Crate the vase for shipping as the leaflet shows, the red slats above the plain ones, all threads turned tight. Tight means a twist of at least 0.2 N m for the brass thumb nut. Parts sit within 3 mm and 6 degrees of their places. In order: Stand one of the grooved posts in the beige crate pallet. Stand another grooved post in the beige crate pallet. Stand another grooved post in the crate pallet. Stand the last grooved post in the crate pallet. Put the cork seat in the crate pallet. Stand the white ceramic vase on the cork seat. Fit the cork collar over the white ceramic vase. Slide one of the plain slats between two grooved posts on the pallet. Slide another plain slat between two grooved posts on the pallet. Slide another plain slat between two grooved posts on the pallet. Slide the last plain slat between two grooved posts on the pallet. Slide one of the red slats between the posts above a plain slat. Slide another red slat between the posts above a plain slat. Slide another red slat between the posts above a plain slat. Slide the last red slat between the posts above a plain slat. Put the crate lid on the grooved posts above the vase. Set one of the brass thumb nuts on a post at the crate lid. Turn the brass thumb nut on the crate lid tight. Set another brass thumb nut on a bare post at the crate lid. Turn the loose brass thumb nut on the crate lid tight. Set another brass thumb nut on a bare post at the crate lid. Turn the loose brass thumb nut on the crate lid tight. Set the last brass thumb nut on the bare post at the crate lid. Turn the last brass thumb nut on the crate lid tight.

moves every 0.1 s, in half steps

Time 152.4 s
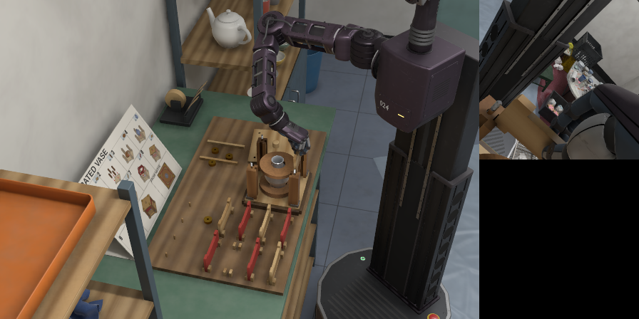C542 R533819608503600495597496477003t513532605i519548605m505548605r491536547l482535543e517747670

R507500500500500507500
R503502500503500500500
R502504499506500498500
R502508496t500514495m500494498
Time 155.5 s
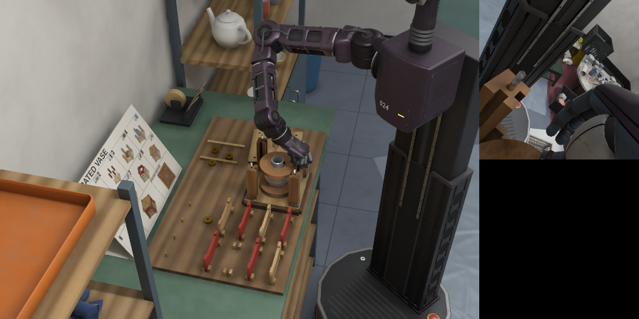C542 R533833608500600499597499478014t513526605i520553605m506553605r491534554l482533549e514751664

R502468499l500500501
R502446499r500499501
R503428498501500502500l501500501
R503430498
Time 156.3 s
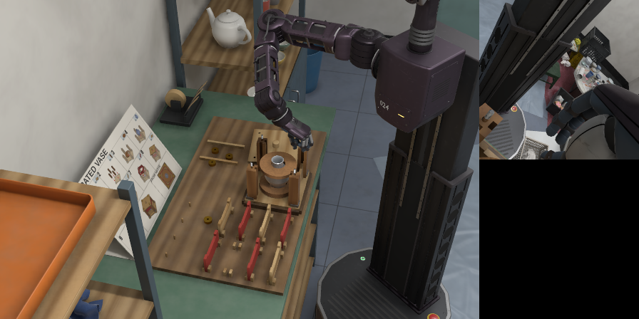C542 R533815608500600500597500478014t513526605i520553605m506553605r491534556l482533550e517745670

hold
hold
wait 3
R503502498
hold
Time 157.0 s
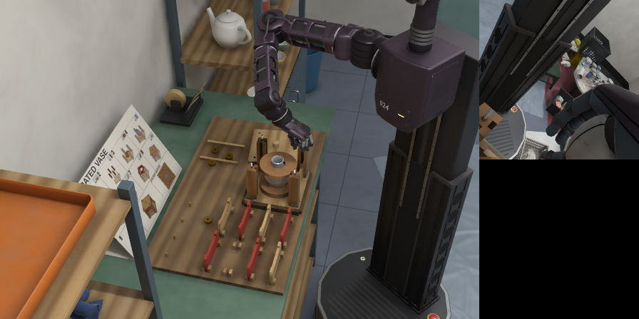C542 R533815608500600500597500478014t513526605i520553605m506553605r491534556l482533550e517745670

hold
hold
R499492491500508500500t500497500i500503500m500503500
R496486481500522500500e500490500
R492490464501540502500i500502500
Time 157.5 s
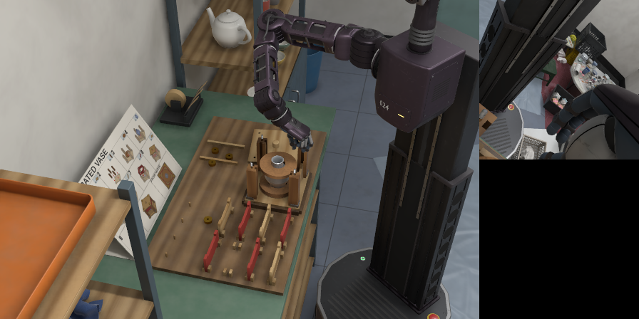C542 R533814606500600500596500471018t512524605i520555605m506555605r491534556l482533550e516744670

R489498449501556502500
R485506437500572500500
R481512428498584501500
R480516426498586501500
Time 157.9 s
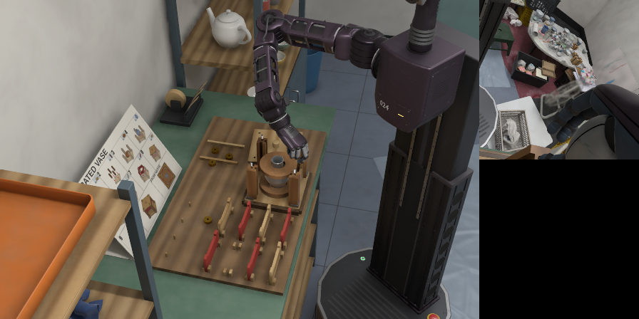C542 R529815594499600501571501430020t512523605i520556605m506556605r491534556l482533550e515745668

R482518429498584501500
R484518433498580501500
R487516433498576501500e488532472
R487516433498576501500e492558471
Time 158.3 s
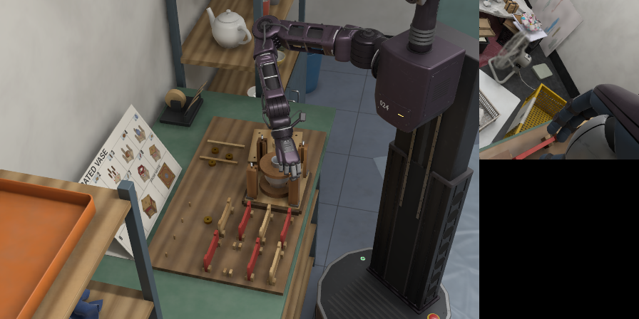C542 R526818580500600502522502402020t512523605i520556605m506556605r491534556l482533550e512748662

R482520429498582501500
R478520423497590502500
R477520418497594502500
R479522417498594504500
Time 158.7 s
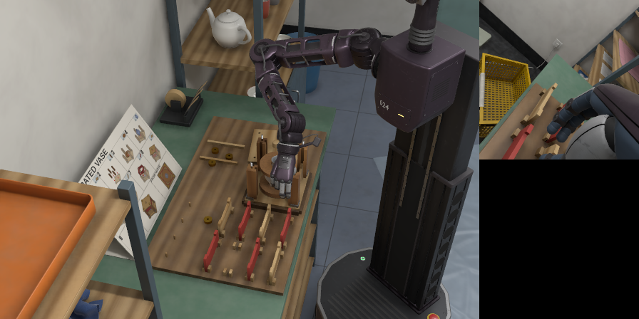C542 R521823566501600501462502407020t512523605i520556605m506556605r491534556l482533550e510762649

R480524419498594504500e501566380
R484524421500592503500e498526362
R487524426500586503500e488454337
R483522431500580503500e495406325
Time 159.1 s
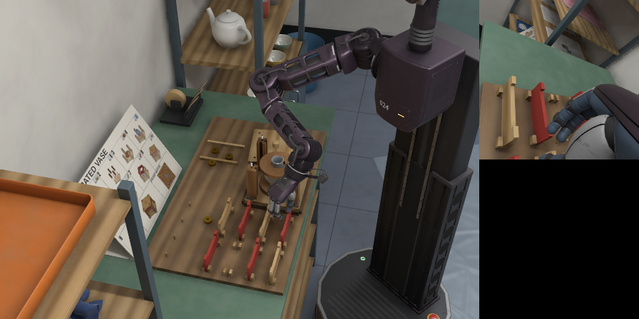C542 R518828549502600500414502448020t512523605i520556605m506556605r491534556l482533550e509766621

R476522434501580504500e521410329
R475524430502584503500e549444341
R481528435501580502500e563484368
R487532443500570503500e567512394
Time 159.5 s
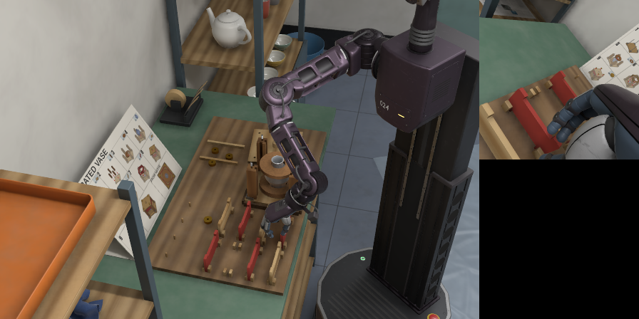C542 R512834536500600501400500503020t512523605i520556605m506556605r491534556l482533550e517754589

R492538461500546503500e555524432
R499544478498526501500e542534456
R501546492500512500500
R502544499
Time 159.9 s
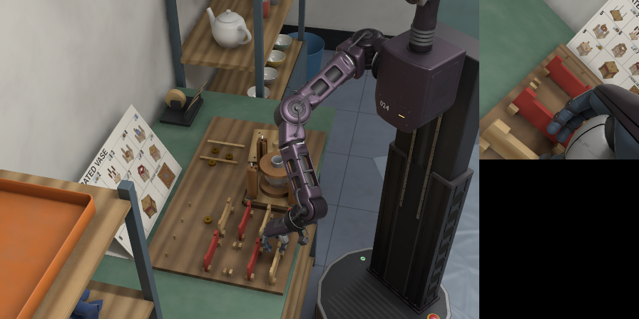C542 R511843530500600500404500527020t512523605i520556605m506556605r491534556l482533550e526760579

R503530500
R503512500
hold
hold
hold
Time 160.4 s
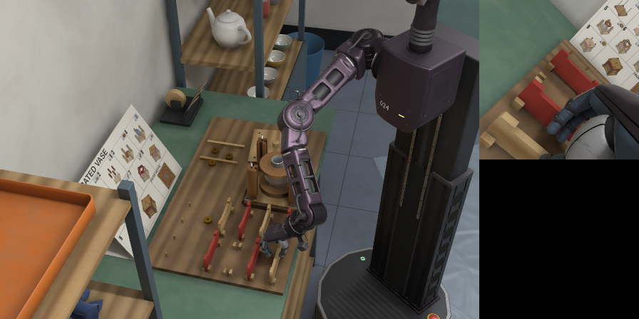C542 R511847530500600501404500527020t512523605i520556605m506556605r491534556l482533550e528764578

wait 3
R501498502
hold
hold
R504516499498500501500
R504532499e512536504
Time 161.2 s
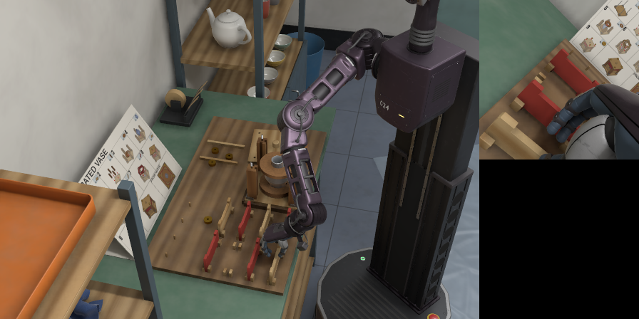C542 R511848530500600500404500527020t512523605i520556605m506556605r491534556l482533550e528764578

R504538499e514548510
R503532500e512542511
R501520502
hold
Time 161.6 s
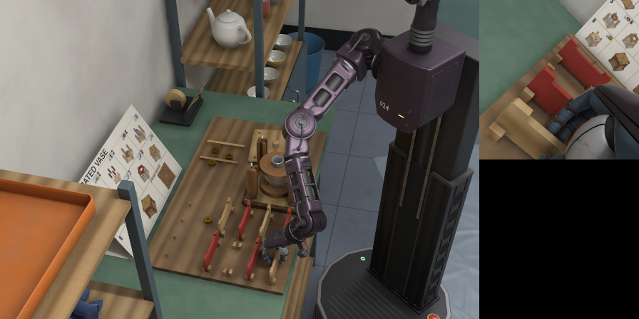C542 R511855530500600500404500527020t512523605i520556605m506556605r491534556l482533550e530772580

hold
Rt500507500i500495500m500494500
hold
Rt500507500i500495500m500494500
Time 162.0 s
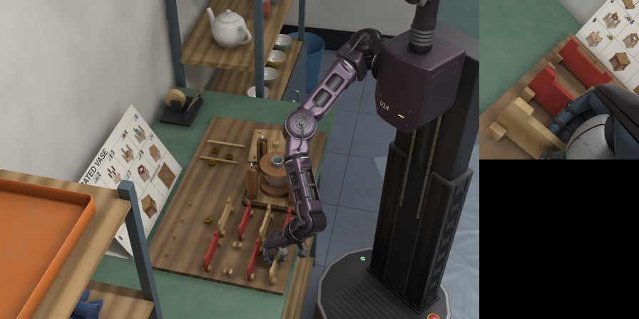C542 R511855530499600500404500527011t512528605i520552605m506551606r491534556l482533550e530773580

Rt500506500i500494500m500494500
Rt500506500i500495500m500494500
Rt500501499i500494499m500499499
Rt501507497i499498499m499497498
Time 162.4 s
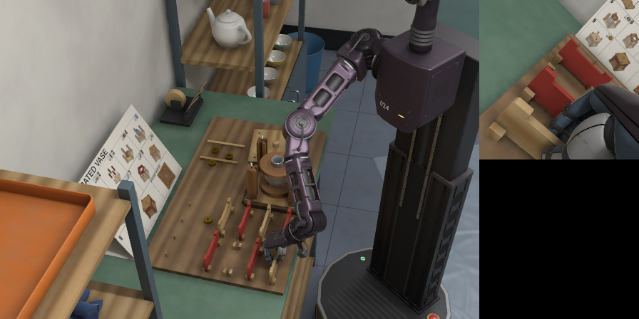C542 R511854530499600500404499527005t512530606i520547606m506548606r491534556l482533550e530772580

Rt501512495i499497498m499496497r500500498l500500499
Rt502517494i499495498m499494497l500500498
Rt501514495i499494498m500493497r500500497
Rl501500498
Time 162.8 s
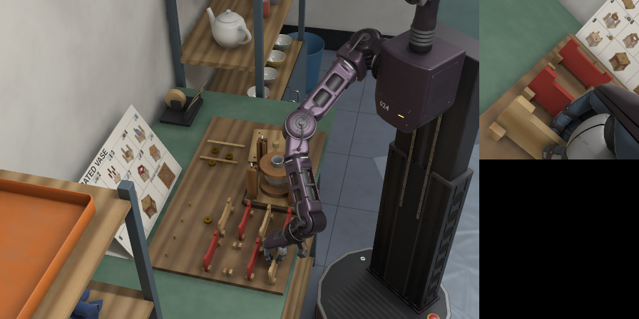C542 R511855530499600500404500527003t513532604i520548606m505548605r491534553l482533548e530772580

Rr500500498l501500498
Rr500500498
Rr500500498l500500498
hold
Rr500500498l500500498
R503490500
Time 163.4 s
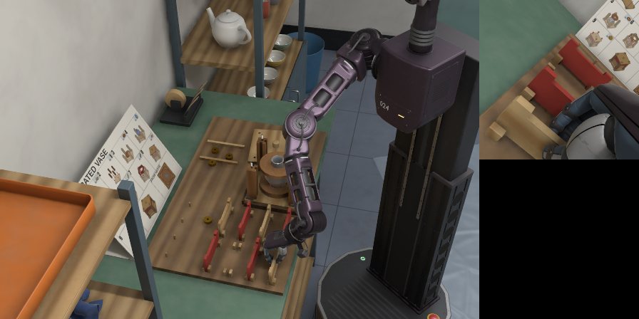C542 R511855530499600500404500527003t513532604i520548606m506548606r492533550l482533545e530772580

R503476500
R502456499i498493498r500501498l500501499e481466501
R503440500e476442497
R503426500e475422493
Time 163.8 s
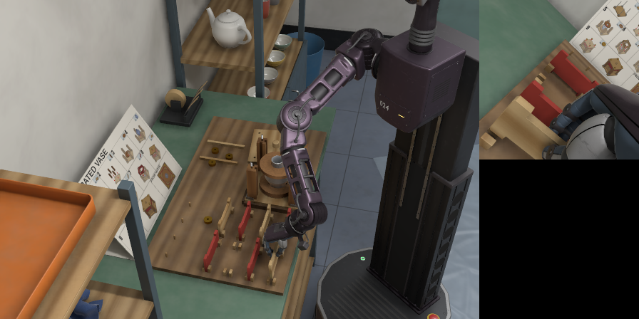C542 R511845530499600500404499527003t512532604i520548606m506548606r492534548l482534544e527766580

R503420500e480412492
R503428500e487420495
R503446500
R503468500
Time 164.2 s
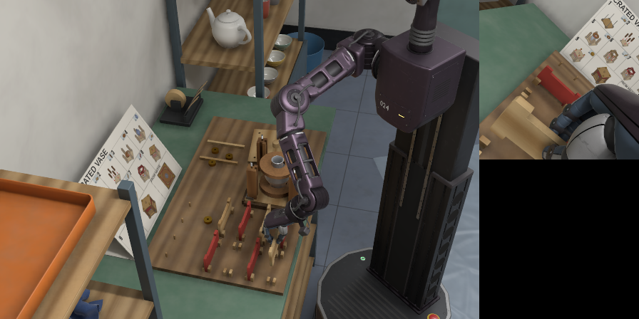C542 R511832530499600500404499527003t512532604i520548606m506548606r492534548l482534543e524751579

R503484500
hold
hold
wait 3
Re498500501
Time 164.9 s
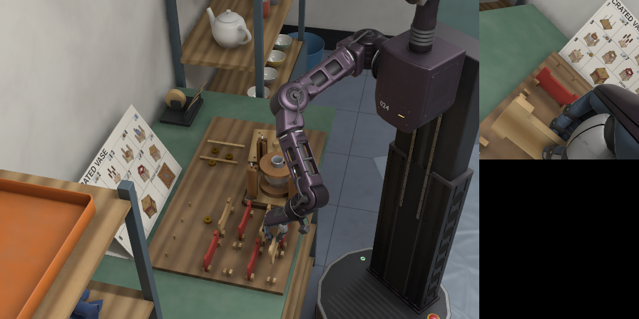C542 R511831530499600500404500527003t512532604i520548606m506548606r492534548l482534543e523749579

hold
Re497504502
Re497504502
R503498500e497502502
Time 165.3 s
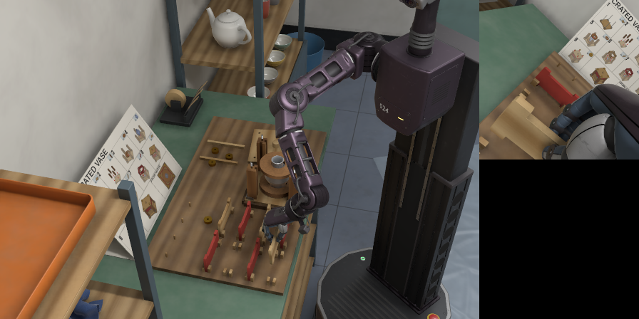C542 R511831530499600500404499527003t512532604i520548606m506548606r492534548l482534543e523750579

hold
Re498500501
Re498500501
Re497502502
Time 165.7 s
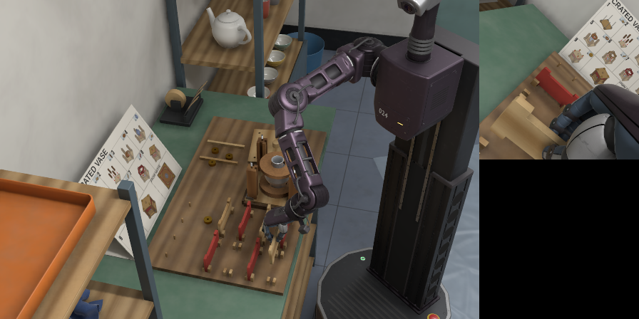C542 R511831530499600500404499527003t512532604i520548606m506548606r492534548l482534543e522750579

hold
hold
hold
hold
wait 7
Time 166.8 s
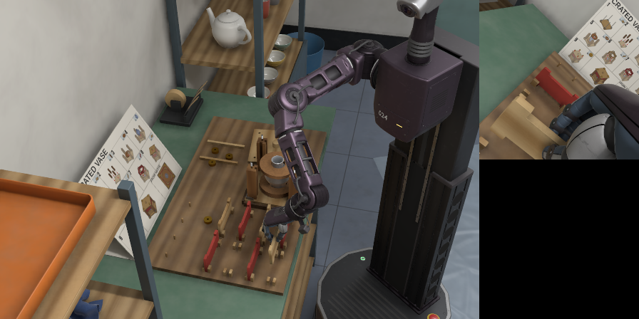C542 R511831530500600500404500527003t512532604i520548606m506548606r492534548l482534543e522750579

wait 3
Rt501512496i499493497r500501500l500501499
hold
hold
R503476500
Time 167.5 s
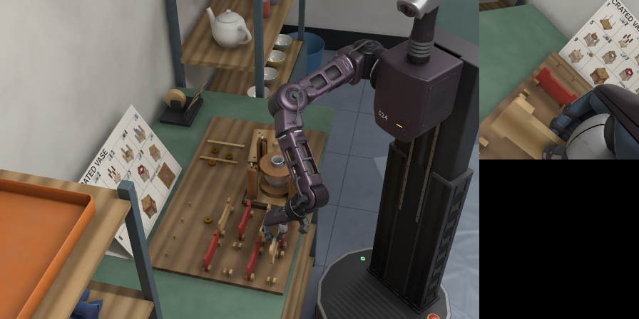C542 R511831530500600500404500527003t512531605i520547605m506547605r492535548l482535543e522750579

R503448500t501513496r500501499e503448500
R503416500e507418503
R503392500e510404508
R503376500e516396516
